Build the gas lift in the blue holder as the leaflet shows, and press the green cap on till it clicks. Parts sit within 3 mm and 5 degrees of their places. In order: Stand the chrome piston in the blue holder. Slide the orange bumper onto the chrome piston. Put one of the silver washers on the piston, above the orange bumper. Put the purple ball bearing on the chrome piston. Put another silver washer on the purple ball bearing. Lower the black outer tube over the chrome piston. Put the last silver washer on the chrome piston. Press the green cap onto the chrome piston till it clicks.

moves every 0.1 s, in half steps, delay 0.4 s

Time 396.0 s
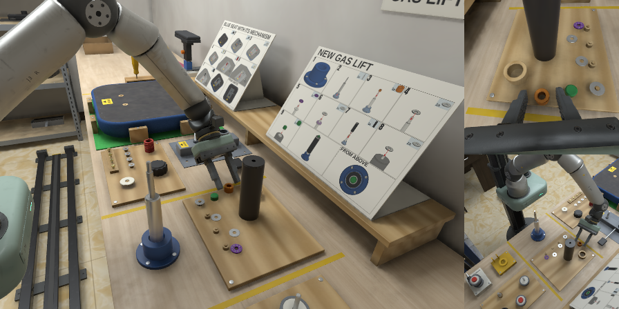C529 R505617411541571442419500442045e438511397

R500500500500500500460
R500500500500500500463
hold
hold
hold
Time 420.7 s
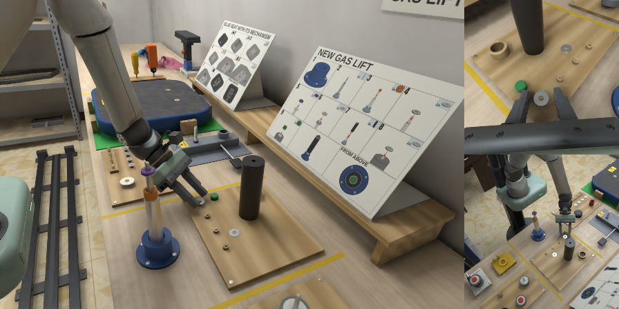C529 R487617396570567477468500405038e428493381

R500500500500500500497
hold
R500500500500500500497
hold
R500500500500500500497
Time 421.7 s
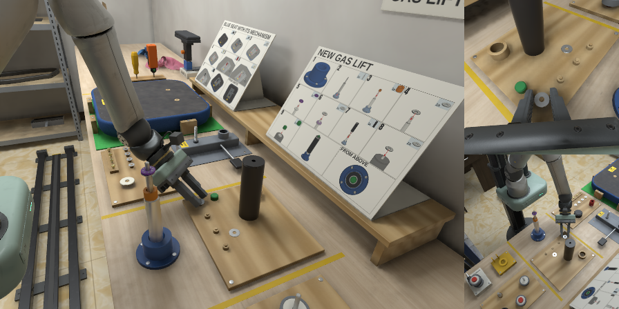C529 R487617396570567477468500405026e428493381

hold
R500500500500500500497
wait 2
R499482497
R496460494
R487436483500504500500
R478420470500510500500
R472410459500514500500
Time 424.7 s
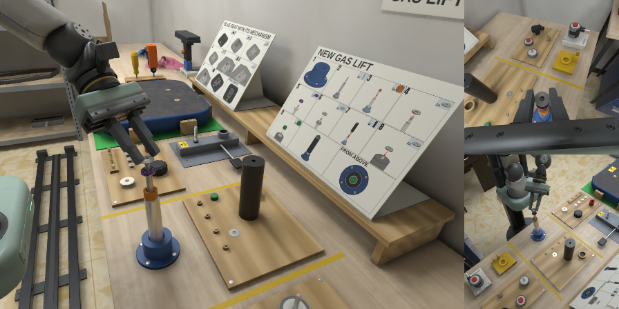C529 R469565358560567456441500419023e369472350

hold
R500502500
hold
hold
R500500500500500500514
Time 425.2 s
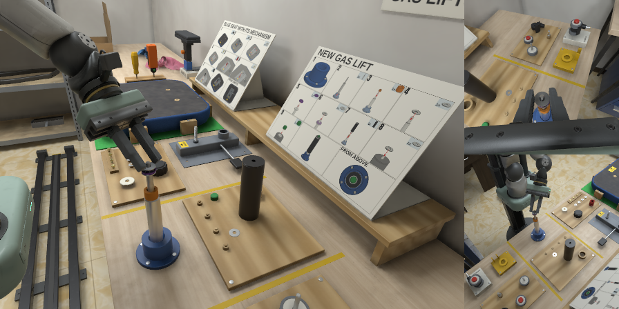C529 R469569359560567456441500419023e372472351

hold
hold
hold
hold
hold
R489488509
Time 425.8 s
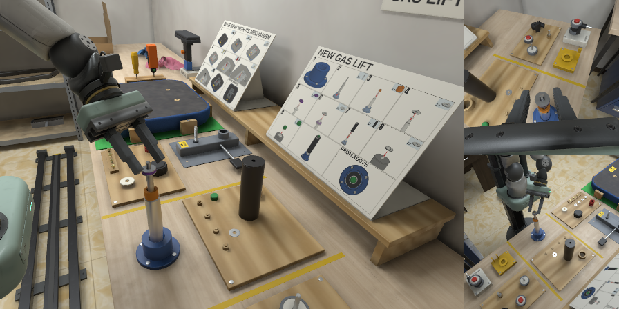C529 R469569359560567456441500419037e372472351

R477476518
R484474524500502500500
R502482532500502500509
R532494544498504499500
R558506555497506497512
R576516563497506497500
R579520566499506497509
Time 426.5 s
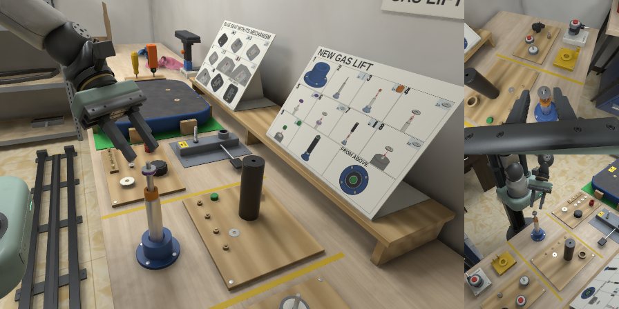C529 R466564364560567456440500420045e369472350

R581526567499506497500
R582530565497506497505
R580534563497506495500
R577536559499506496500
R571538547499506497500
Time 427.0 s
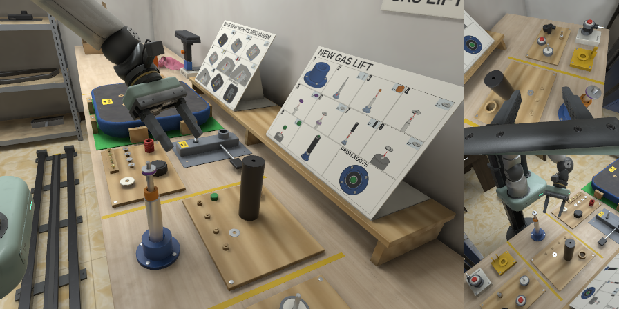C529 R486568381558565450435499424066e397475363

R561538531499504497500
R544530513
R528520499499500497500
R515510494
hold
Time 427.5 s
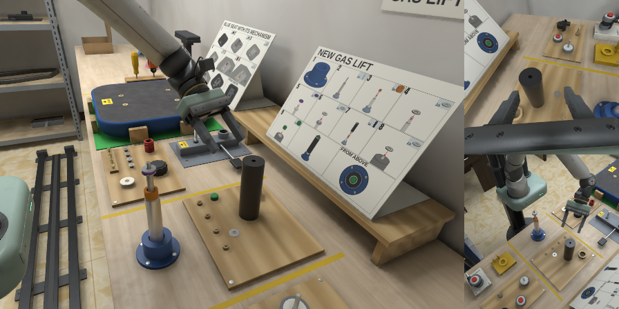C529 R506578395556562446431500428071e421487377

hold
hold
R507510492
R516520482
R525530475e526514492
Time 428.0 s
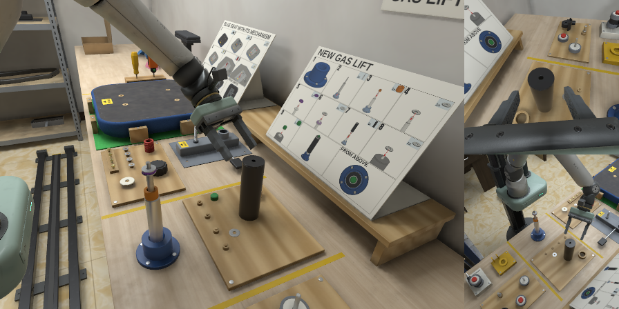C529 R510581395557561445431500428071e424490379

R530532472
R528530473
R521522480
R515516486
R511510491
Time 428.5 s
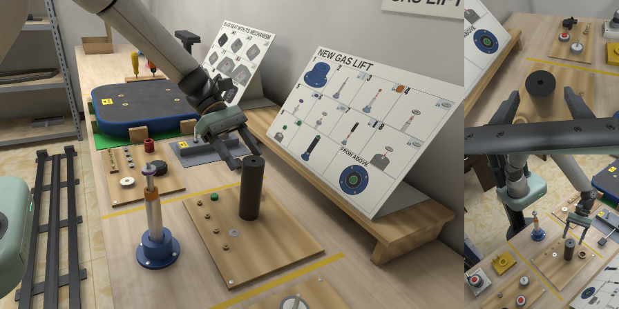C529 R515587390557561445431500428071e429493378

R504504495
hold
hold
R500500500500500500460
R500500500500500500460
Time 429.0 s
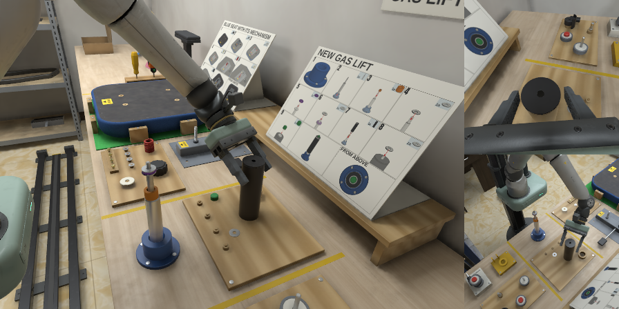C529 R519591386557561445431500428071e432495377

R500500500500500500460
R500500500500500500490
R500500500500500500490
R500500500500500500490
hold
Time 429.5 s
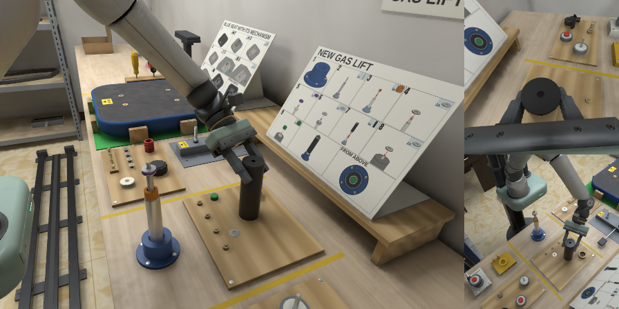C529 R519591386557561445431500428050e432495377

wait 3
R498482499
R495460496
R479436487
R461422477
R449414470
R442414466
R441416463
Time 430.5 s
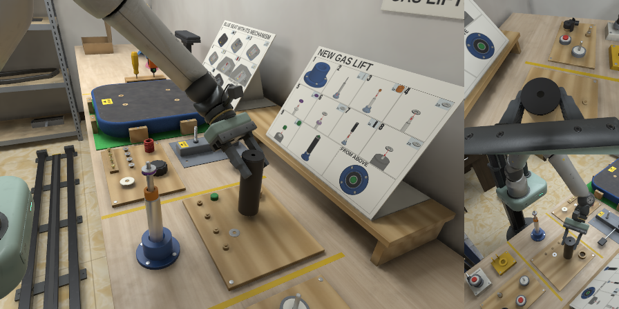C529 R517583385557562445431500428050e427491375

R441416463
R441416463
R439418463
R437420462
R435422460
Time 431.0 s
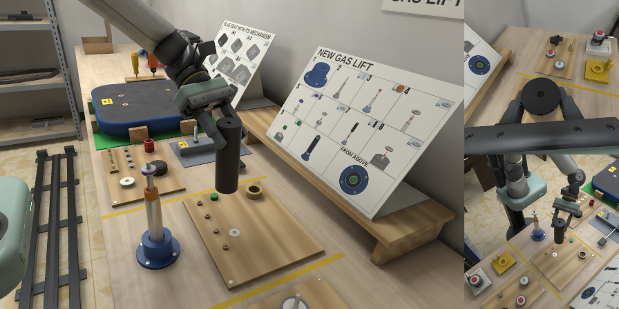C529 R502560376557561446431500428050e404477364

R430430458
R428438457500502500500
R434456459
R444474465
R463496477
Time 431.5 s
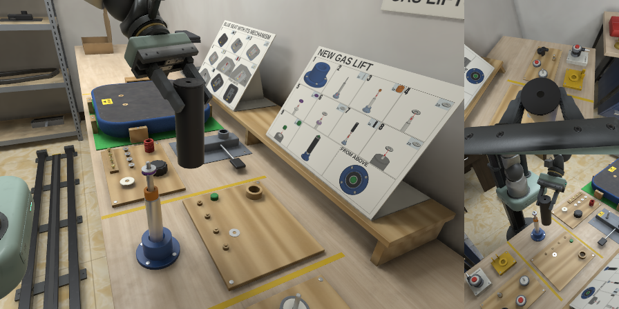C529 R483540365557562446431500428050e377472353

R480510489
R494510498
R498502499
hold
hold
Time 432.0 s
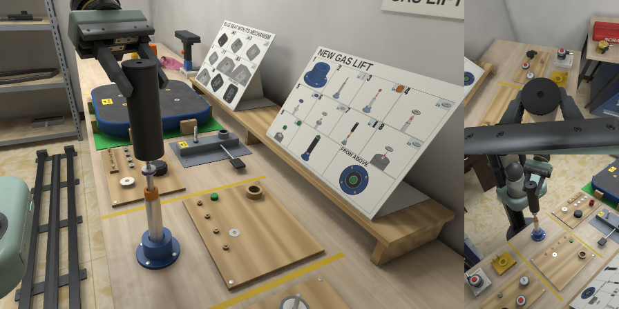C529 R471535357557562445430500428050e361473347

R500502500
R500508500
R500510500
R498512499
R497522501
R499530502
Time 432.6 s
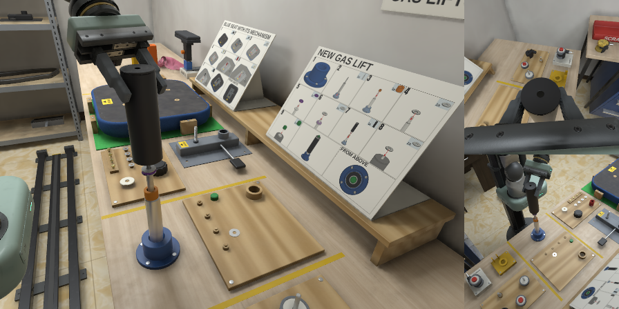C529 R471536357556562445430500428050e362473348

R499538502
R498546499
R500548500
R499550502
R499550502
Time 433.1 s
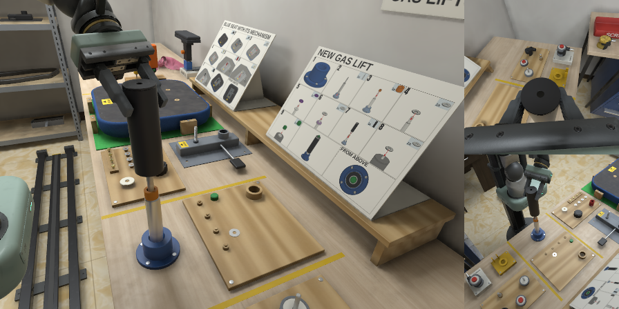C529 R470544357556561445430500428050e364473349

R499548502
R498548499
R497548501
R500548500
R499550502
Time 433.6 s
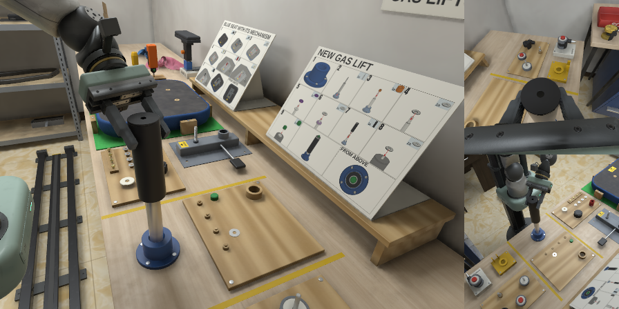C529 R471558357557561445430500428050e372472352

R497548501
R497544501
R500536500
R500524500
R498510499
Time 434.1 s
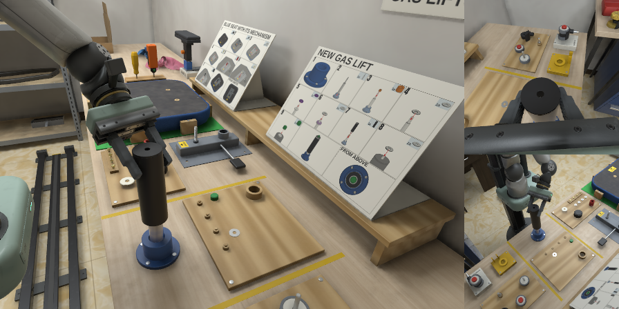C529 R470572357557561445430500428050e383472355

R497502501
hold
hold
R500500500500500500523
hold
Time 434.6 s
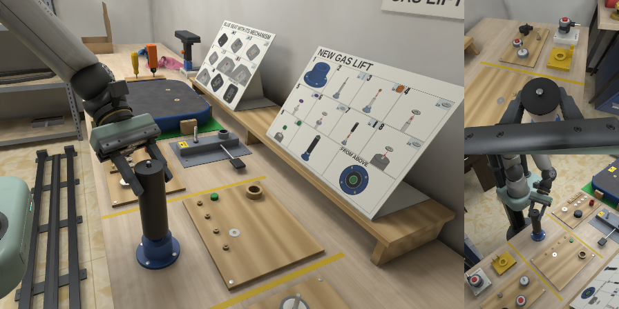C529 R470578357557561445430500428050e388473357

hold
hold
hold
hold
R491488509
R479478520
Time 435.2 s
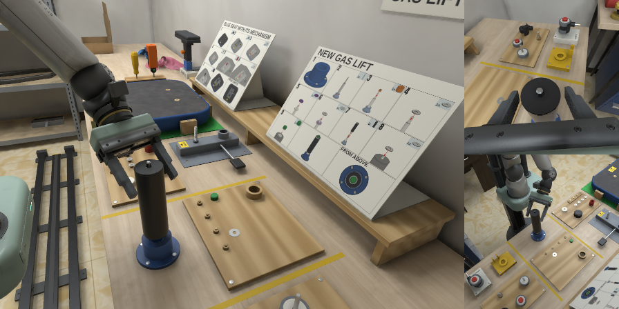C529 R470578357557561445430500428073e388473357

R471480530500502500500
R472490539500506500495
R479510552500508500500
R491532558501510503485
R520548555501508503500
R545556549502504501490
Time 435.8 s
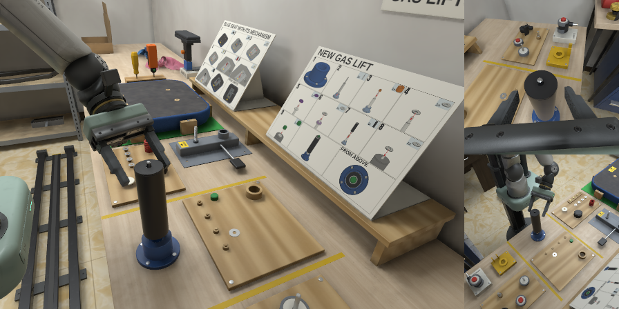C529 R465574364556561444429500430073e384473357

R565558539502502501500
R575556527501500503493
R580556520e588544527
R580556514502500501497
R580556508
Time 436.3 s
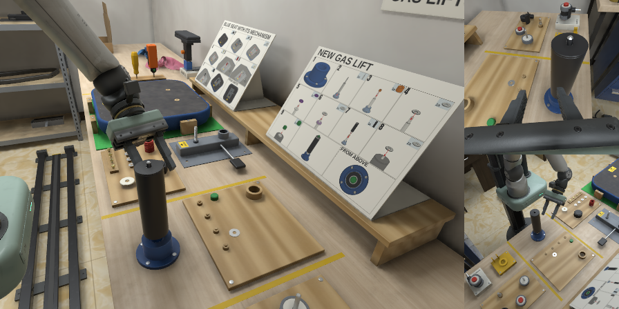C529 R472587378551563441425500434048e407479369

R577556502502500501500
R567550495
R553542486
R536530487501500498500
R521520488
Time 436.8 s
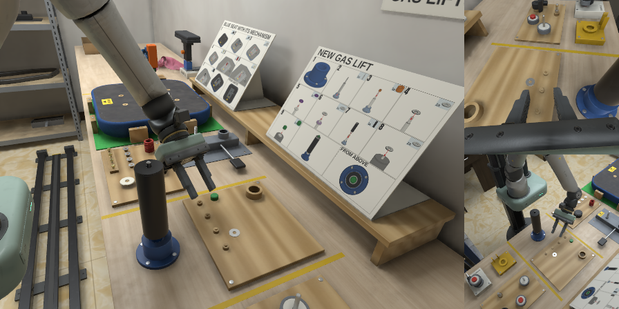C529 R494603381550564442424499435038e429492376

R509510492
R503502499502500501500
hold
R500498500500500500500
R501502498
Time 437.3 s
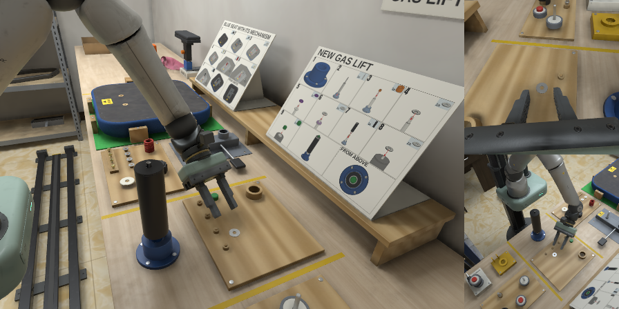C529 R503611378550564442424500435038e436499377

R510512489
R518522478
R522528472
R521530473
R516524484
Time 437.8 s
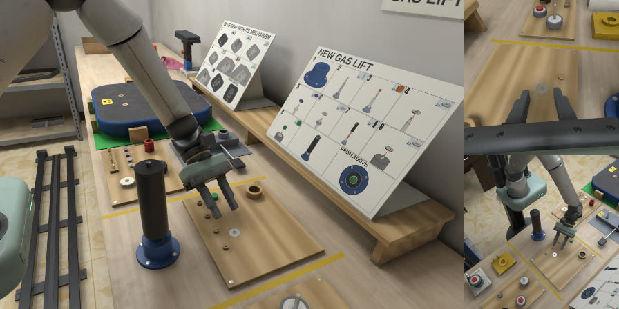C529 R504612377550564442424500435038e437499377

R507516492
R501508496
hold
R501502498500500500497
hold
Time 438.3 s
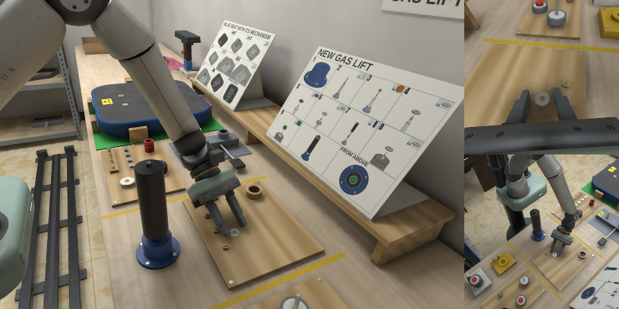C529 R508618372550564442424500435038e442504377

R500502500500500500497
hold
R500502500502500501497
hold
R502502501500500500497
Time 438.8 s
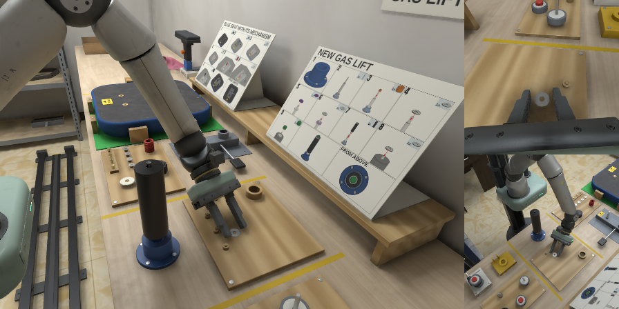C529 R508618372550564442424500435032e442504377

hold
R502502501500500500497
hold
R500502500500500500497
hold
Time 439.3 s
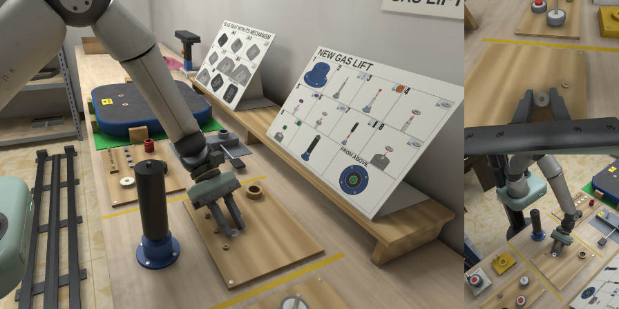C529 R508618372549564442424500435026e442504377

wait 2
R500486500
R496468499
R485444495
R473428491e451448471
R461418489e439442467
R456416487
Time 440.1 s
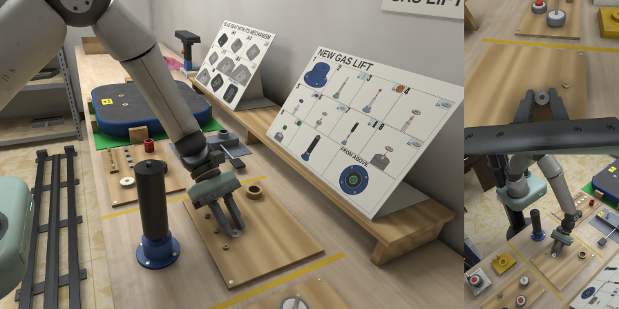C529 R509617372549564441424500435023e442503376

R453414489
R455412489
R457412490
R457412490
R453414489
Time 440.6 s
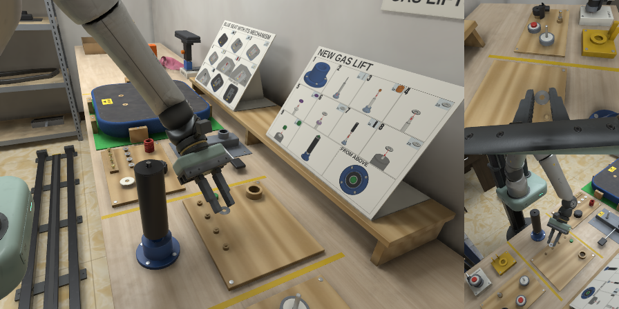C529 R499595369550564442424500435023e422486368

R447418487
R439430480
R432446475
R435470474500502500500
R444492477
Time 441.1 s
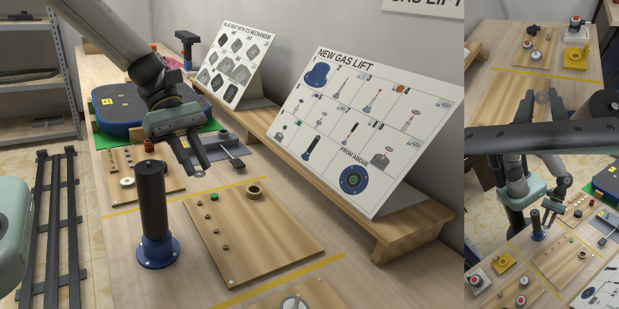C529 R486571366550564442424500435023e397475360

R465508484
R482516492
R494514498
hold
hold
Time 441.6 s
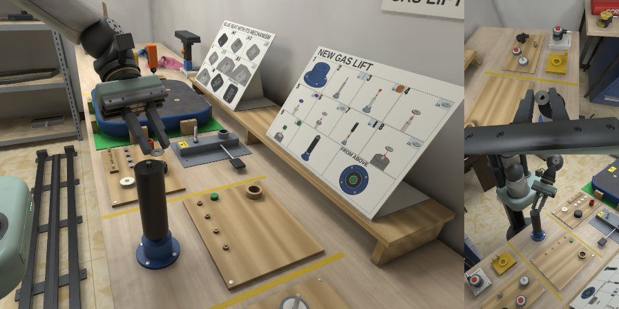C529 R470562360549564441423500436023e377472354

hold
R502504501
R502508501
R502510501
R500510500
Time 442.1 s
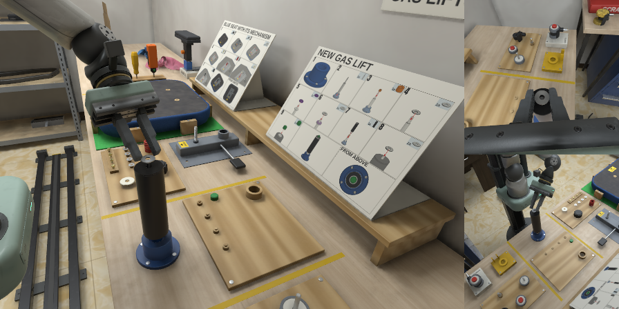C529 R468564359549564441423500436023e378472354

R500512500
R497512501
R497508501
R500502500
hold
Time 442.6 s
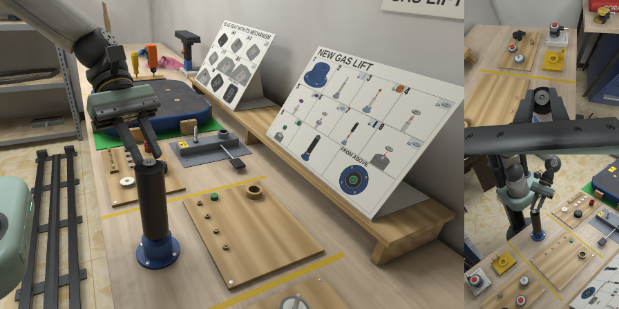C529 R468566359549564441423500436024e380472355

hold
R500500500500500500514
hold
hold
hold
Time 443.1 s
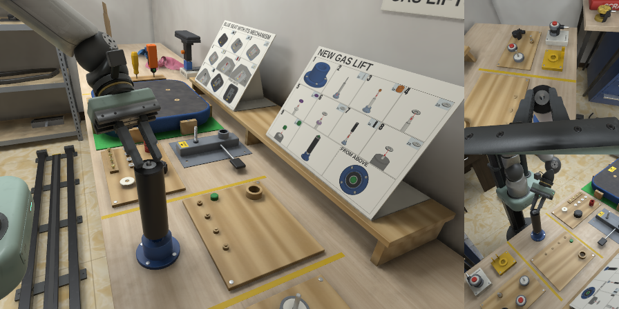C529 R468567359549564441423500436023e381472355

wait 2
R491488509
R482478522
R484480530
R494494536
R508516551501502503500
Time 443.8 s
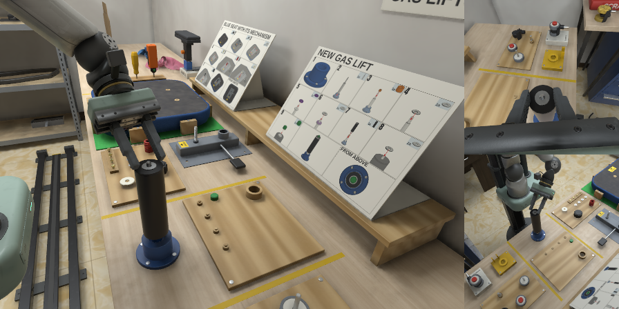C529 R468567360549564441423500436037e381472355

R521540564504502506500
R533556572507500504500
R537564573505500504500
R540568570505500504500
R541570568507498504503
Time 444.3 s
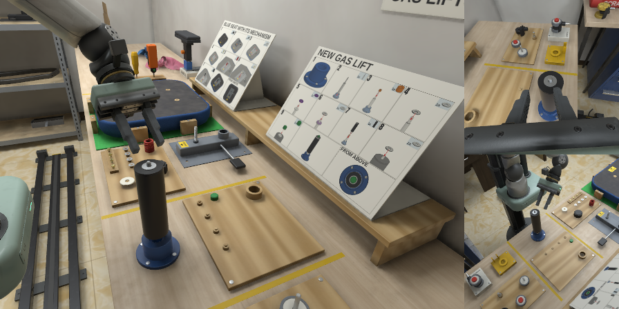C529 R468568373547566442423499436037e387473359

R539570568507498504500
R541572568507500504500
R542572564505500504500
R539570561505498504500e573556541
R536568550505500504500
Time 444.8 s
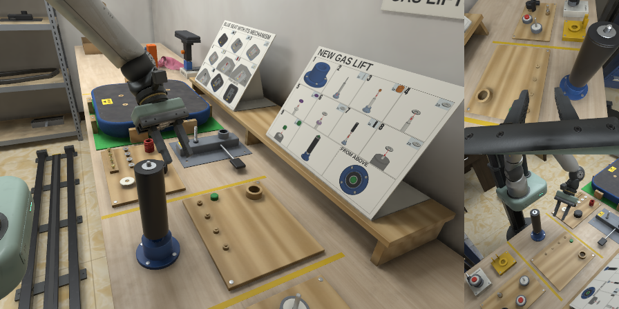C529 R478587392545571446423500436040e413482372

R534558532506500502500
R527544515504498501500
R516528501
R507512498
R503504499
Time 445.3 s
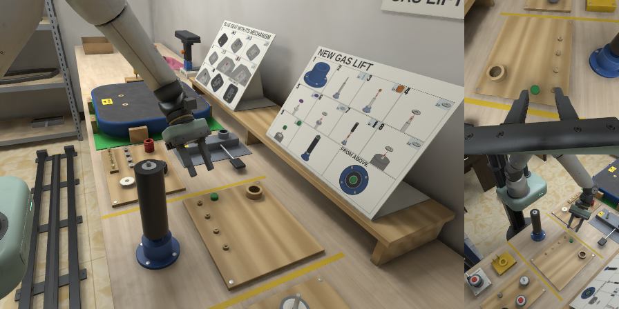C529 R489606407542575449423500437040e431497383

R500500500
hold
hold
hold
R508514490
R515526482
